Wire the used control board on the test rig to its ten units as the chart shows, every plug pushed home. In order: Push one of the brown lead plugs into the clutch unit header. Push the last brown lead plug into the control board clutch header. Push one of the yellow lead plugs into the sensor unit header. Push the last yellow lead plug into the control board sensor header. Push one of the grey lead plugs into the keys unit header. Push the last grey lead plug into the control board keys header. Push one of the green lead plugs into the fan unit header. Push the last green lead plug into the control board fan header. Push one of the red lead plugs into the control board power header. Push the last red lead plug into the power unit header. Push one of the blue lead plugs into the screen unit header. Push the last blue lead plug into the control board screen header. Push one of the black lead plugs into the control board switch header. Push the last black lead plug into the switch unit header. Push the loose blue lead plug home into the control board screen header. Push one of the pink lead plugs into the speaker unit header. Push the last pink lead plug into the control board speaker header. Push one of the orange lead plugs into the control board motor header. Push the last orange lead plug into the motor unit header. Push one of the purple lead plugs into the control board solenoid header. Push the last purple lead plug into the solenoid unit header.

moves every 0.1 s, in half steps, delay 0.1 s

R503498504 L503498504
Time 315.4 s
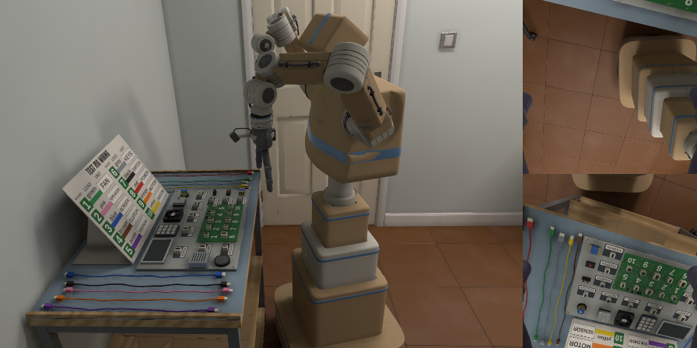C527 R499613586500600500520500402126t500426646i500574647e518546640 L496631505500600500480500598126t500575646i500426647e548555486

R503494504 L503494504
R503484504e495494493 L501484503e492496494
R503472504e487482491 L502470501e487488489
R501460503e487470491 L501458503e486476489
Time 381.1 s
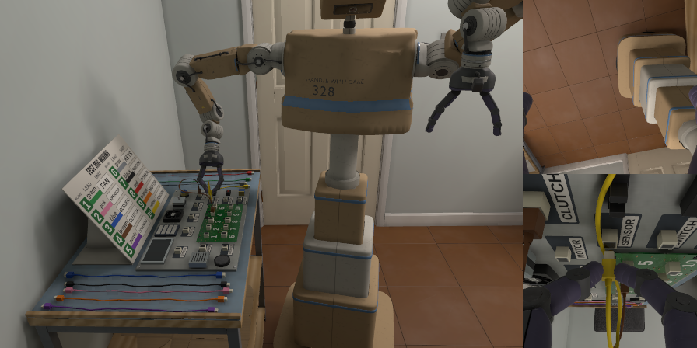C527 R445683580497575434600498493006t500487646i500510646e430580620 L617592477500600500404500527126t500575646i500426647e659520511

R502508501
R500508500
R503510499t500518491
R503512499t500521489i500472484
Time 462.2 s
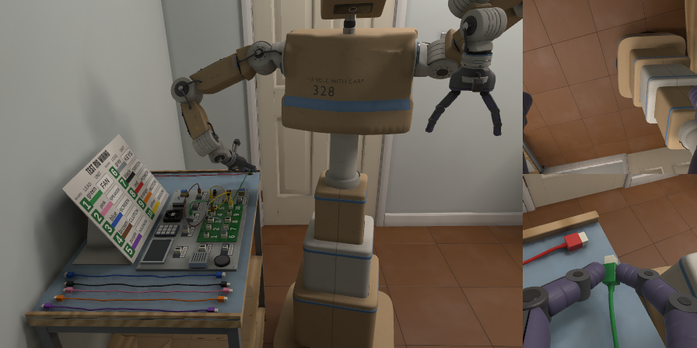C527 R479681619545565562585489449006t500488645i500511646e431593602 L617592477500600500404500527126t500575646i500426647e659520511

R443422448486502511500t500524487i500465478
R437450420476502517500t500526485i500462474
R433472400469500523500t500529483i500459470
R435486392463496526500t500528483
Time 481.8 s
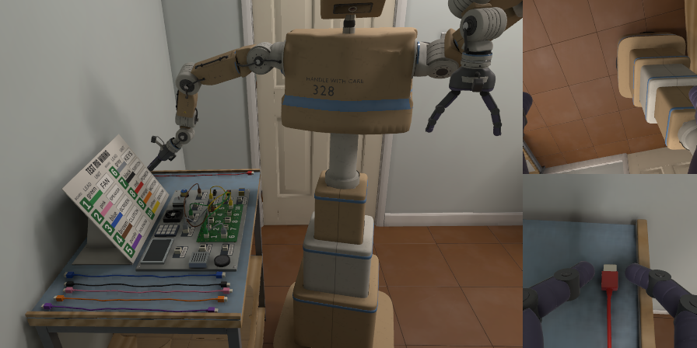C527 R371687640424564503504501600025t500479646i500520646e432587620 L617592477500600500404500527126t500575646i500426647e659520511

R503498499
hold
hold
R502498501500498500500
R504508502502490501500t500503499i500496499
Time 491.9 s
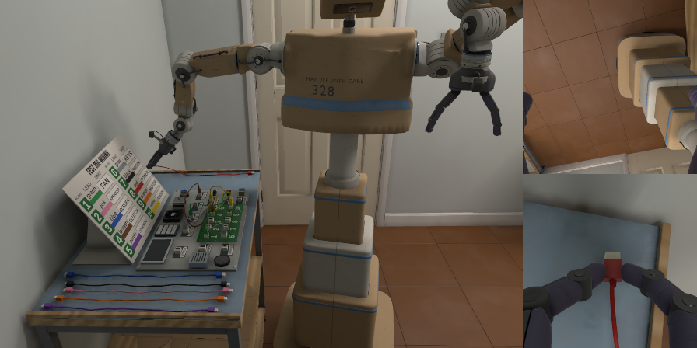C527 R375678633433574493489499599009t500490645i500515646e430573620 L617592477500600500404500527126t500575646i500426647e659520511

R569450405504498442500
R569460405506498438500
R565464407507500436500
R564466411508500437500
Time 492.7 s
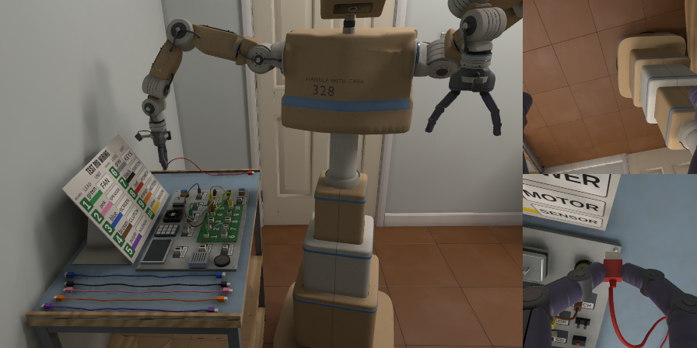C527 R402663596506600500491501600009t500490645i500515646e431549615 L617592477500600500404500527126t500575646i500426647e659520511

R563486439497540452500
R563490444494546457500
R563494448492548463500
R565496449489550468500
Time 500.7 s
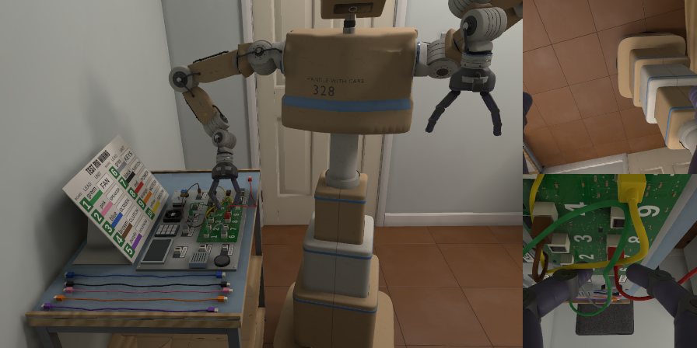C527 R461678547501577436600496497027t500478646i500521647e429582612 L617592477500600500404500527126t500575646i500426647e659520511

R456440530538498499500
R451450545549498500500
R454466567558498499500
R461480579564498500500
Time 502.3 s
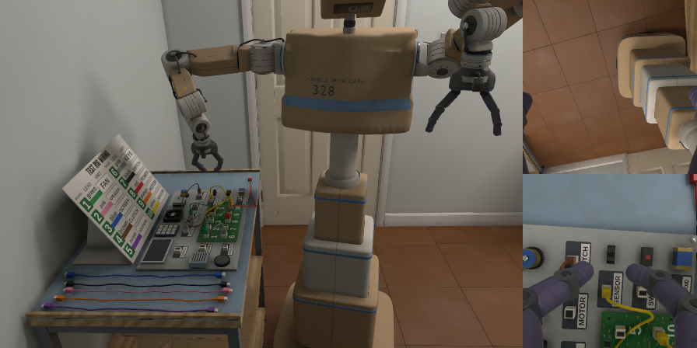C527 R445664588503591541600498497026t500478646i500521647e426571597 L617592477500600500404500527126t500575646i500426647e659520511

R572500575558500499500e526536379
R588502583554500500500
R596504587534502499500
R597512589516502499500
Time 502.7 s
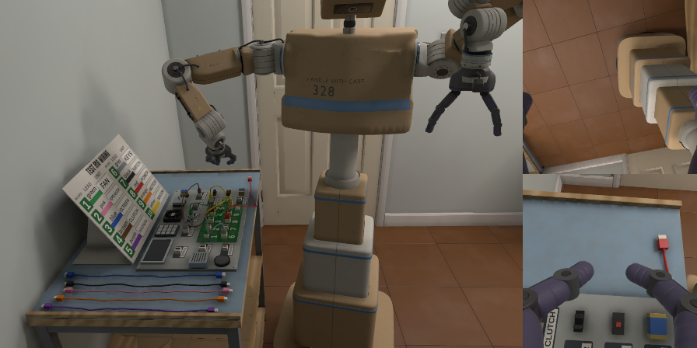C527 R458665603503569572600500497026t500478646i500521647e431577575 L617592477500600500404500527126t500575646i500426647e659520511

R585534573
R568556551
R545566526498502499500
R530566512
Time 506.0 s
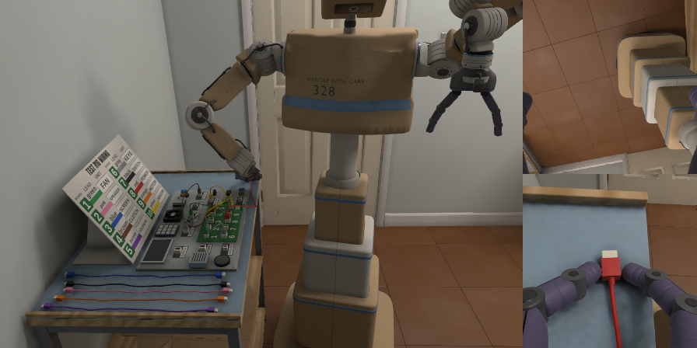C527 R480693620503564576600500495016t500485646i500518647e444606569 L617592477500600500404500527126t500575646i500426647e659520511

Rt500504500
Rt500506498i500489496
Rt500517491i500472486
Rt500527483i500458472
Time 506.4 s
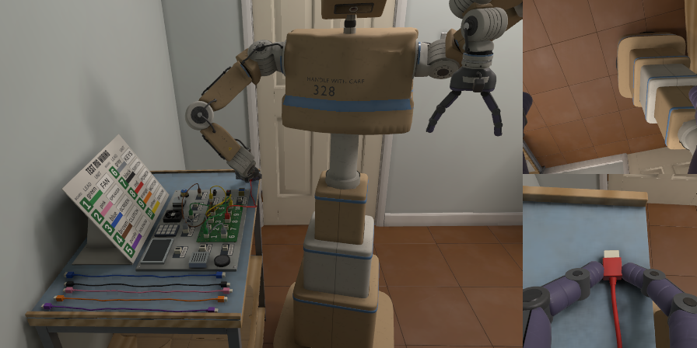C527 R480693620503564576600500495012t500488646i500516647e444606569 L617592477500600500404500527126t500575646i500426647e659520511

Rt500529481i500456469
Rt500528482i500456470
Rt500527483
R501494503
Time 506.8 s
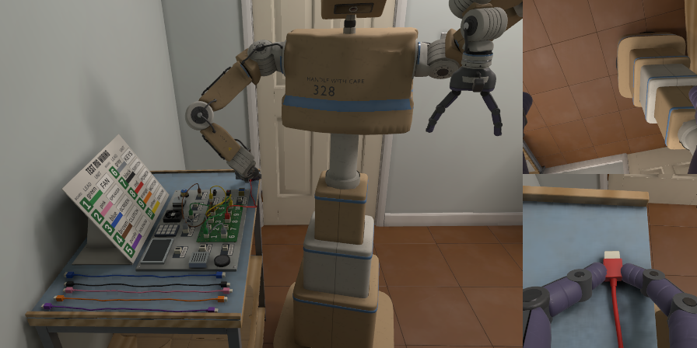C527 R479693620503564576600500495009t500490644i500515646e444607569 L617592477500600500404500527126t500575646i500426647e659520511

R502478501
R500454500t500525486i500459474
R499432497t500519490i500466481
R498416495t500513494i500474488
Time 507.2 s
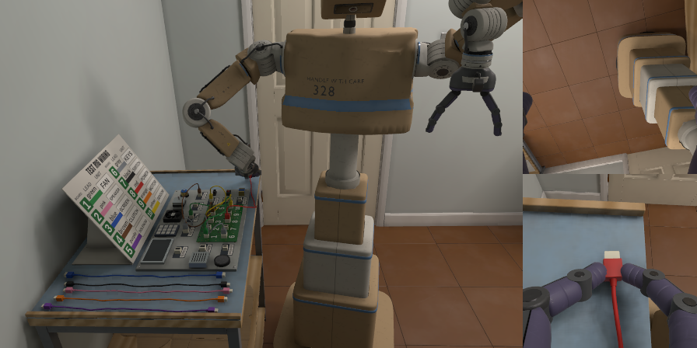C527 R479687620503565576600501496009t500490644i500515646e442604570 L617592477500600500404500527126t500575646i500426647e659520511

R495402482t500516492i500470485e470438497
R488400461t500520490i500467482e477422478
R478424427t500523487i500463478e492420456
R470458397500500500500t500526485i500460474e508428444
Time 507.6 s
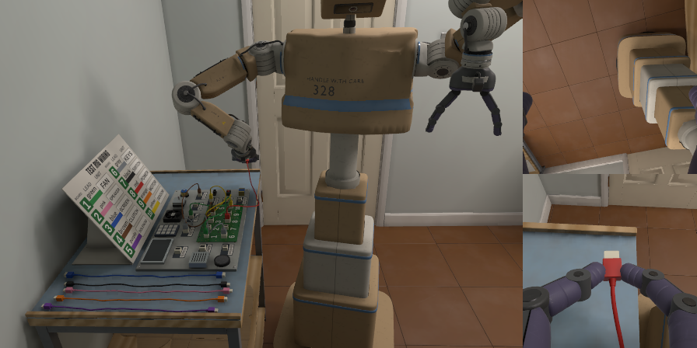C527 R477668613503566575600500495009t500489645i500515646e436591569 L617592477500600500404500527126t500575646i500426647e659520511

R467480381494500499500t500528482i500456470e516438443
R466490374484500501500e515438456
R466494379468502502500t500528483e501440485
R465494380454500502500
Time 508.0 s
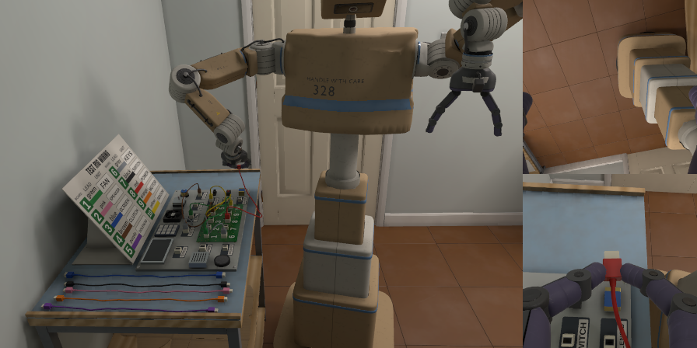C527 R470664588503571570600500495009t500489644i500515646e438577560 L617593477500600500404500527126t500575646i500426647e659520511

R464494387445500502500t500525486i500460474
R466494388440500504500t500527483i500456470
R469494396439500506500t500525486i500459474
R470496398437500505500t500528483i500456470
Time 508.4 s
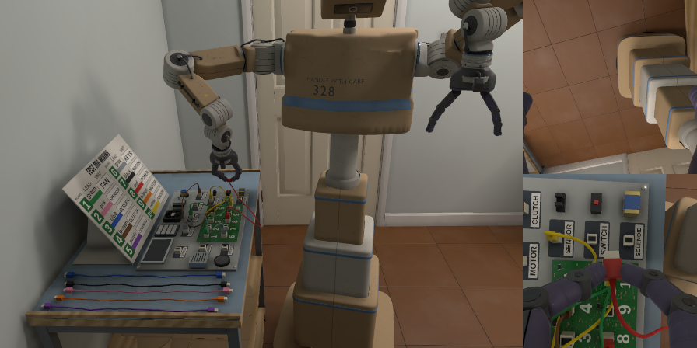C527 R463664563502593538600500495009t500489644i500515646e434567566 L617592477500600500404500527126t500575646i500426647e659520511

R470496401436500504500
R470496401436500504500
R470498401436500504500
R472500402437500502500
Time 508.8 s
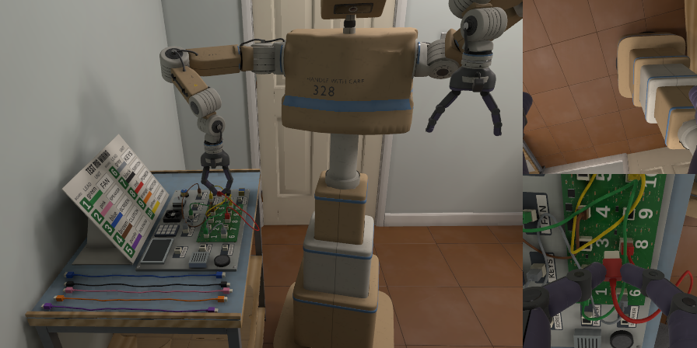C527 R456664541500600494600500495009t500490644i500515646e429566579 L617592477500600500404500527126t500575646i500426647e659520511

R470498397437500502500
R467500395440502504500
R470514403446502505500e499526511
R475530419454500504500e504534493
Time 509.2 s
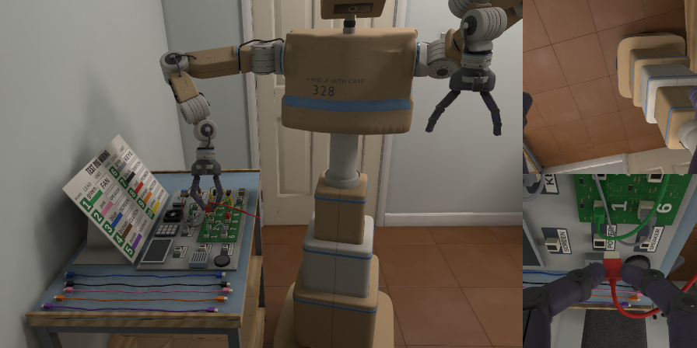C527 R450665518498589455600500494009t500490644i500515646e427571590 L617592477500600500404500527126t500575646i500426647e659520511

R483546443463500502500e507552490
R489556472474500503500
R497552492484500501500
R501540498491500500500
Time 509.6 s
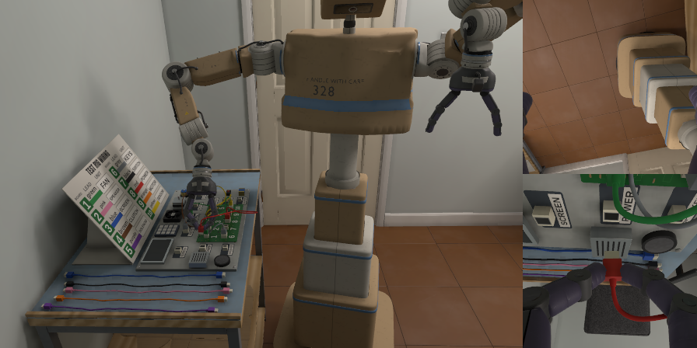C527 R446674506496577437600501494009t500490644i500515646e428580587 L617592477500600500404500527126t500575646i500426647e659520511

R504522502
Rt500525486i500459474
Rt500519490i500466481
Rt500513494i500474488
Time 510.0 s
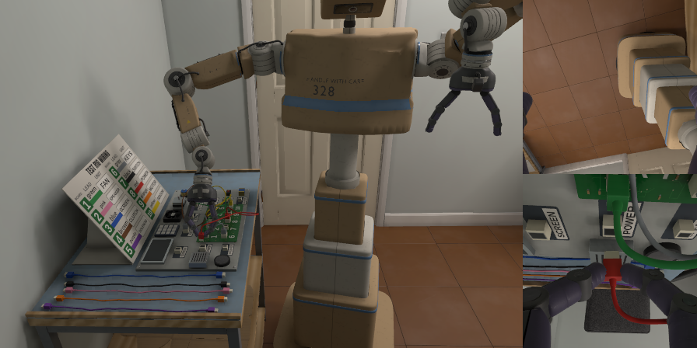C527 R446679506496576435600500494009t500489645i500515646e429584586 L617592477500600500404500527126t500575646i500426647e659520511

R504498502498500499500t500512495i500477489
R501502503498498495500i500477490
R499508502498494490500
R496510503497492488500
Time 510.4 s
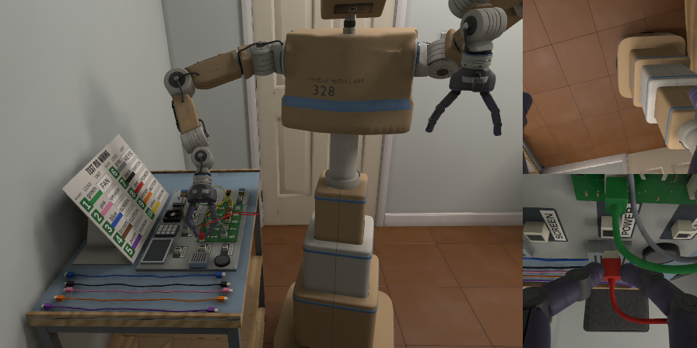C527 R446679506499575434600498495010t500488645i500515646e429584586 L617592477500600500404500527126t500575646i500426647e659520511

R498508504
R499506502499498497500
R504508502
R504510502
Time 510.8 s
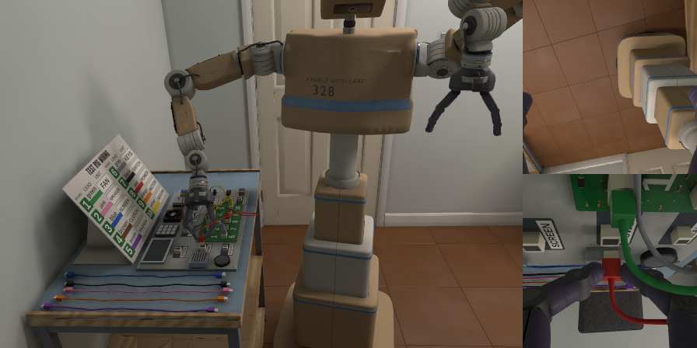C527 R445682506505574433600493499010t500488645i500514646e429585586 L617592477500600500404500527126t500575646i500426647e659520511

R502510501
R502508501
R502506501
R502508501
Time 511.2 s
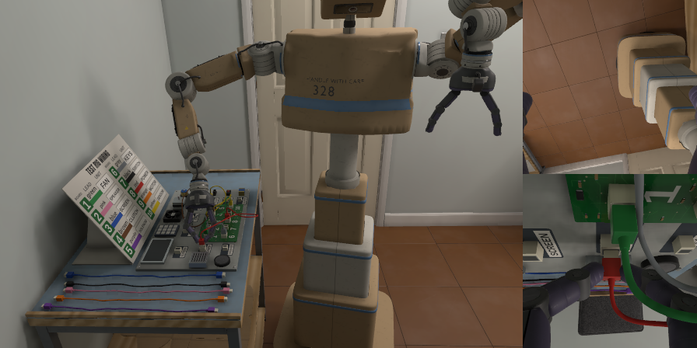C527 R445684506505574433600493499010t500488645i500514646e430587585 L617592477500600500404500527126t500575646i500426647e659520511

R503510499t500517492i500474487
R503512499t500520490i500469484
R503516499t500523488i500465480
R503518499t500525486i500462477
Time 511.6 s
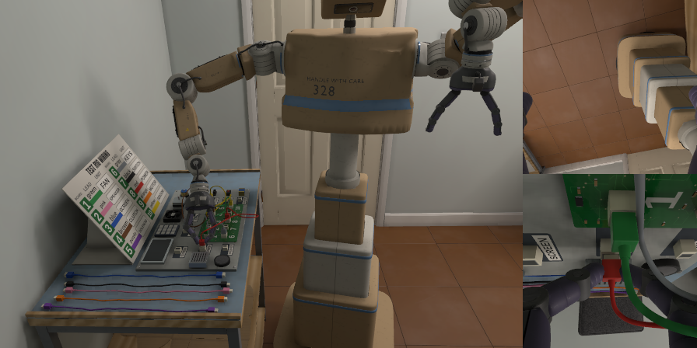C527 R445686506504574433600493499009t500488645i500514646e430588584 L617592478500600500404500527126t500575646i500426647e659520511

R502520501t500528484i500459473
R502516501t500529483i500457471
R502516501t500528483
R502514501
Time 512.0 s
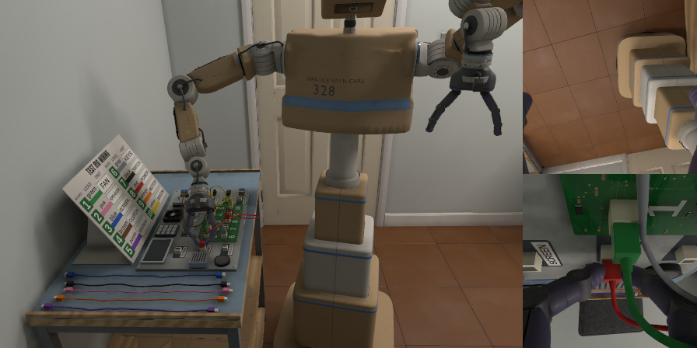C527 R445687506504574433600493499009t500489644i500515646e431589583 L617592478500600500404500527126t500575646i500426647e659520511

R502508501
R504504502
R503500504
R503498504
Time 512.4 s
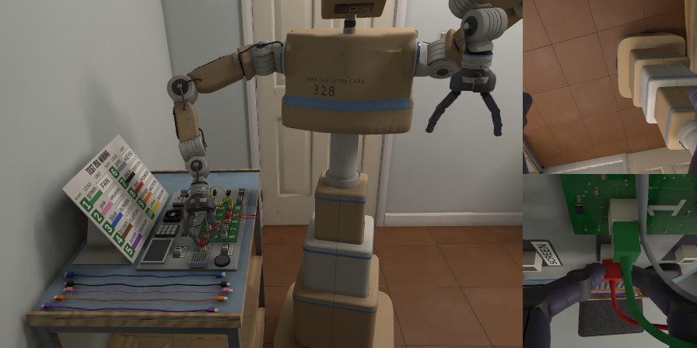C527 R445687506504574433600493499009t500489644i500515646e431589584 L617593477500600500404500527126t500575646i500426647e659520511

hold
hold
R503496504
hold
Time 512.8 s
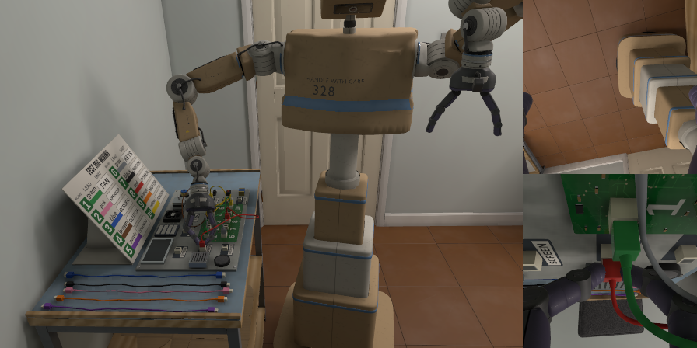C527 R445687506504574433600493499009t500489644i500515646e431589584 L617592477500600500404500527126t500575646i500426647e659520511

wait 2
Lt500495500i500506500
Rt500520489i500467481 Lt500488500i500512500
Rt500503498i500488495 Lt500488500i500512500
Rt500491501i500504500 Lt500490500i500511500
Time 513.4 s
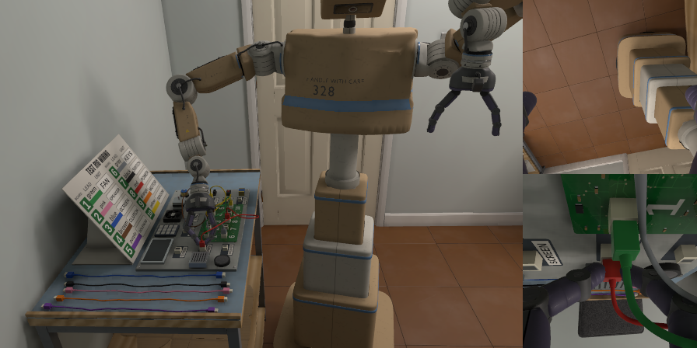C527 R445687506504574433600493499009t500489644i500515646e431589584 L617592477500600500404500527120t500569646i500432647e659520511

Rt500490502i500507501 Lt500493500i500511500
R499498502t500490502i500508501 Lt500495500i500511500
Rt500495501i500507501 Lt500495500i500511500
Rt500499500i500505500 Lt500494500i500511500
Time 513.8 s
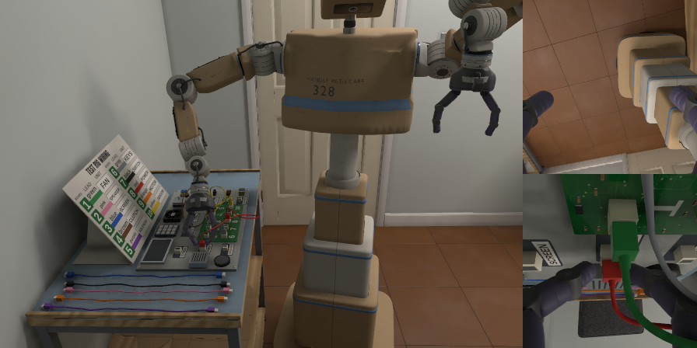C527 R445687506504575434600493499024t500479646i500519647e431589584 L617592477500600500404500527095t500557646i500446647e659520511

Lt500493500i500511500
Lt500492500i500511500
Rt500501500 Lt500492500i500512500
Ri500499500 Lt500492500i500512500
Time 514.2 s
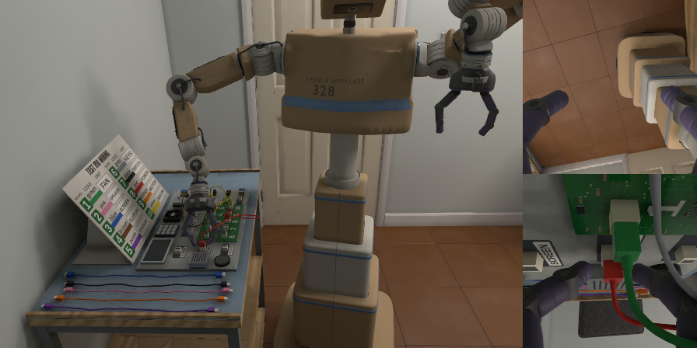C527 R445687506505575433600493499029t500478646i500524647e431589584 L617592477500600500404500527074t500550646i500459647e659520511

Lt500492500i500512500
Ri500498500 Lt500492500i500513500
Lt500489500i500511500
Ri500499500 Lt500488500i500506500
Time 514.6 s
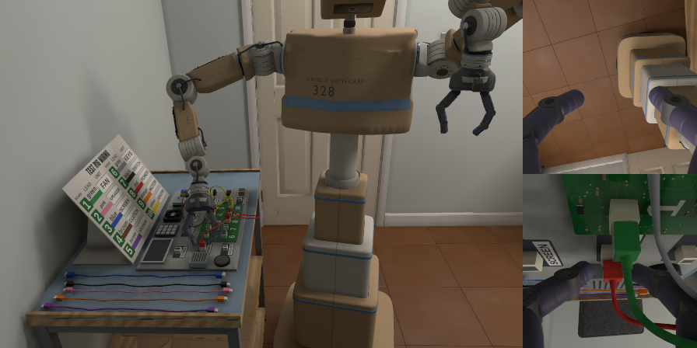C527 R445687506505575433600493499027t500479646i500523647e431589584 L617592477500600500404500527051t500540646i500473647e659520511

Ri500499500 Lt500487500i500504500
hold
Lt500492498i500514496
Lt500495500i500501500
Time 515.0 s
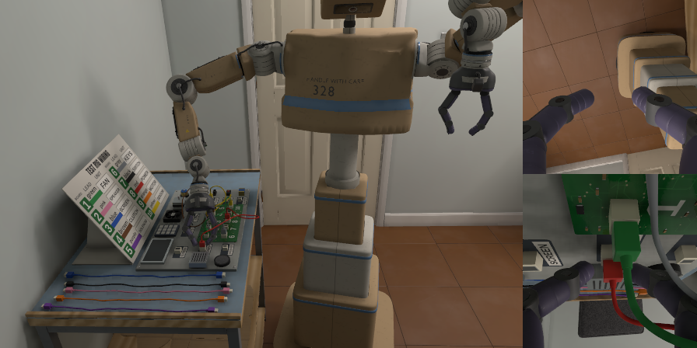C527 R445687506505575433600493499026t500479646i500521647e431589584 L617592477500600500404500527028t500525646i500480647e659520511

R503494504 Lt500497500i500498500
R502482514
R501468525
R500448531502500501500
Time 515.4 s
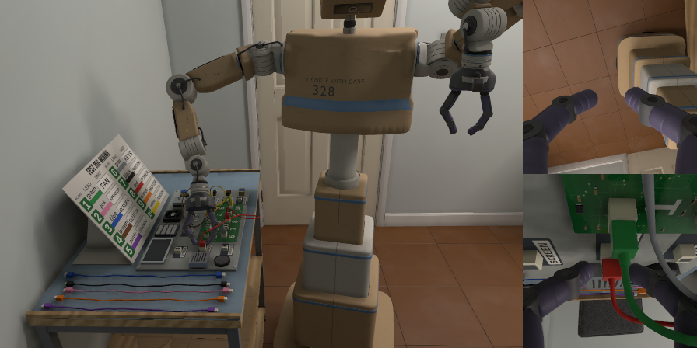C527 R445686507504575433600493499026t500479646i500521646e430588585 L617592477500600500404500527023t500521646i500481646e659520511

R498428530504500500500
R500408522511498501500
R507392512519498503500
R525382508528498502500
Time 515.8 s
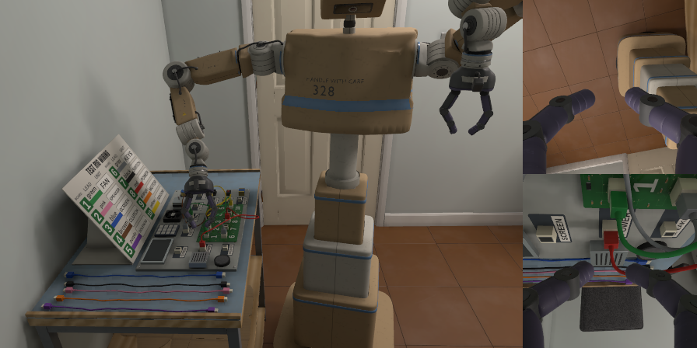C527 R445672513504577436600493499026t500479646i500521646e427579596 L617592477500600500404500527024t500521646i500480647e659520511

R548388510534498503500
R576406517538498505500e503452426 Le495500497
R597430525538498505500e514448389
R603446526538498505500e529444367
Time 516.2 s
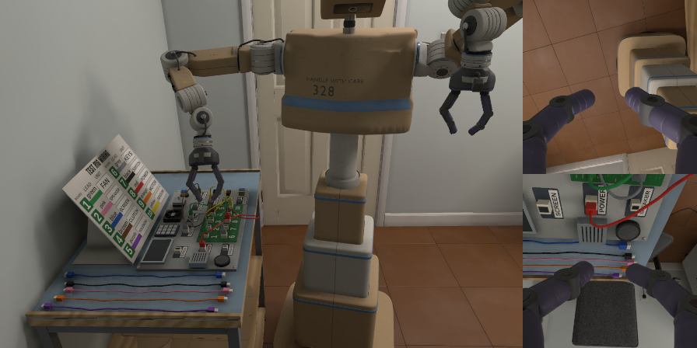C527 R455651516504588453600495499026t500479646i500521647e426569593 L617592477500600500404500527024t500521646i500480647e659520511

R600458527535500506500
R591466524529500505500
R581470522522500504500e552442403
R564476520517500502500e548446430
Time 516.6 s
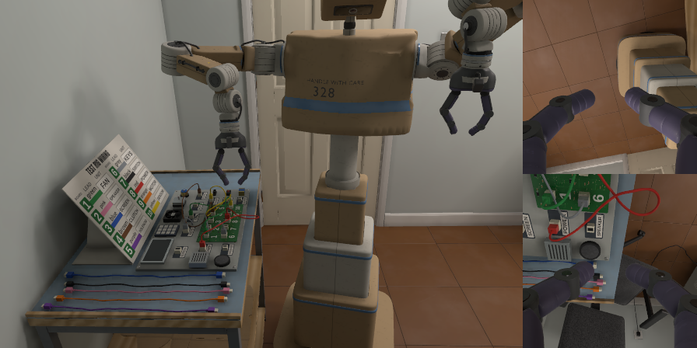C527 R475642521501597474600499499026t500479646i500521647e433559569 L617592477500600500404500527024t500521646i500480647e659520512

R552480517511500501500e541458449
R531488510506500501500e526478470
R511494505
hold
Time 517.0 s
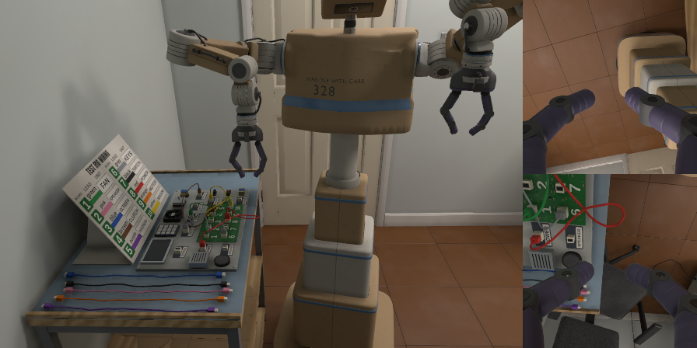C527 R485639524499598482600501499026t500479646i500521647e441550557 L617592477500600500404500527024t500521646i500480647e659520511

hold
hold
hold
L502496505
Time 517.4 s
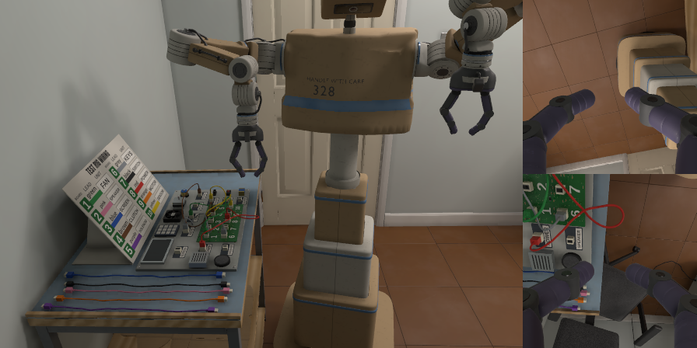C527 R485639524499598482600501499026t500479646i500521647e442550557 L617592477500600500404500527024t500521646i500480647e659520511

hold
hold
hold
B500500499
B500501496
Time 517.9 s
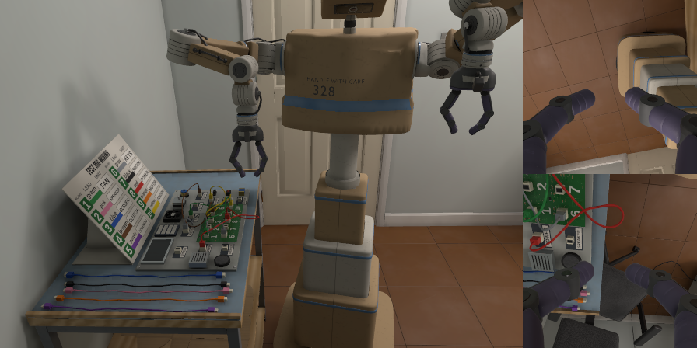C527 R485639524499598482600501499026t500479646i500521647e442550557 L617592478500600500404500527024t500521646i500480647e659520512

B500503492
B500505488
B500507483
B500509478
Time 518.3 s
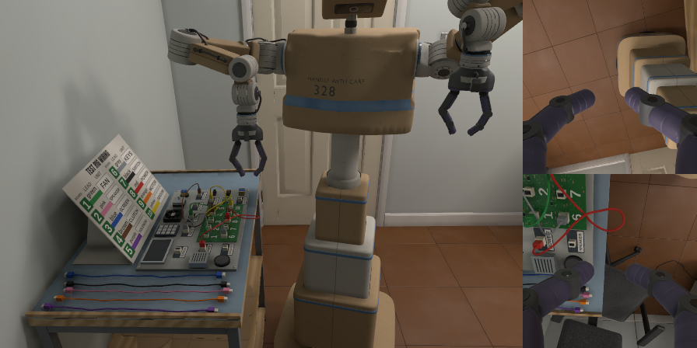C527 R485639526499598482600500496026t500479646i500521647e442550560 L615592476500600500404500530024t500521646i500480647e659520509

B500510474
B501511470
B501514465
B501515461
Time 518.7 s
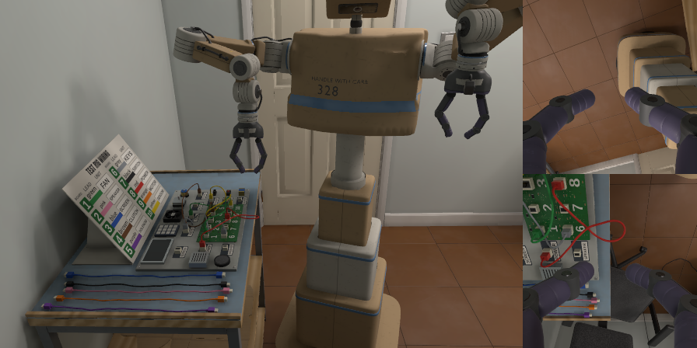C527 R484639532497598482599501488026t500479646i500521647e445550568 L611592471500600500407500537024t500521646i500480647e657520502

B501517457
B501518453
B501519449
B501521445
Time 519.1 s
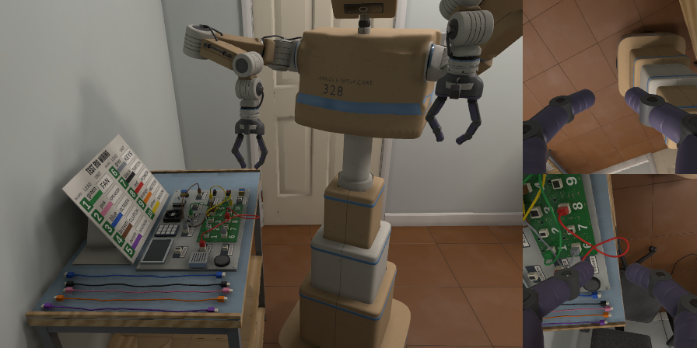C527 R485639540495598483597501476026t500479646i500521647e450550581 L603592464500600500413500549024t500521646i500480647e653520489

B501522442
B501524438
B501525435
B502526432
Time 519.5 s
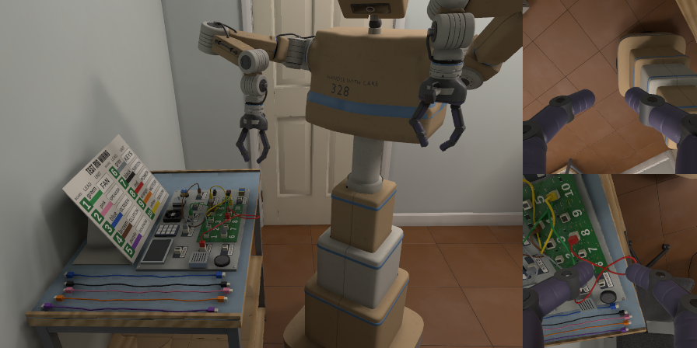C527 R488639552492598484591500459026t500479646i500521647e459550597 L590592457500600500422500563024t500521646i500480647e644520473

B502527429
B502529426
B502530424
B502530421
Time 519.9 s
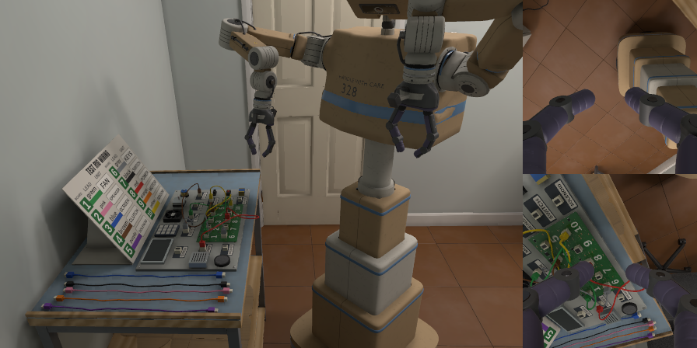C527 R493639565489598486581500441026t500479646i500521647e475550615 L574592450500600500437500578024t500521646i500480647e630520456

B502530420
B503532418
B503533416
B503533413
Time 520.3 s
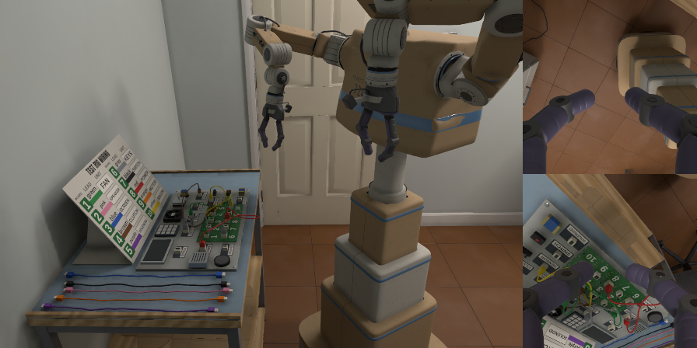C527 R503639578486598489565500424026t500479646i500521647e496550631 L554592448500600500457500590024t500521646i500480647e611520440

B503533413
B503534411
B503534410
B503535410
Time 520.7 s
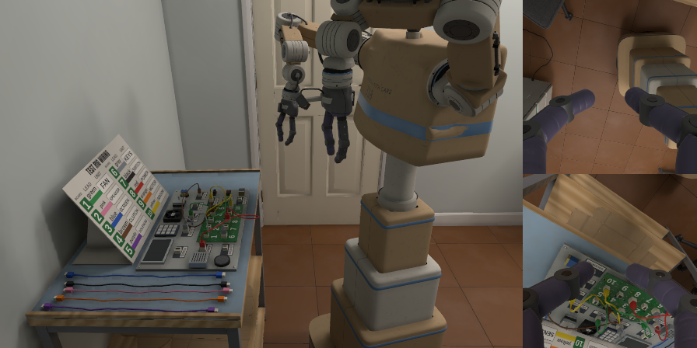C527 R516639589484598493543500410026t500479646i500521647e523550642 L533592450500600500482500598024t500521646i500480647e585520428

B503535409
B503534411
B503535408
B503535409
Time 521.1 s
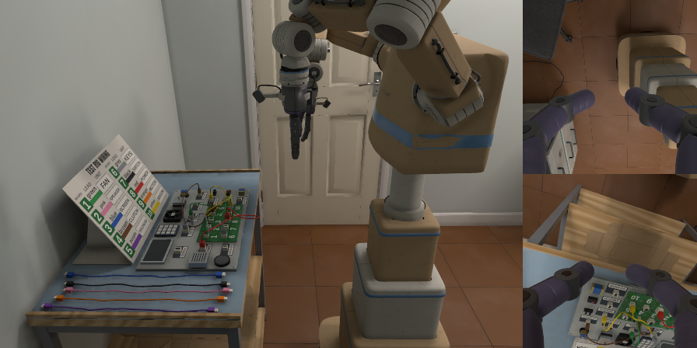C527 R533639597482598497518500402026t500479646i500521647e553550646 L512592458500600500508500600024t500521646i500480647e557520423

B503535411
B503535410
B503533413
B503534411
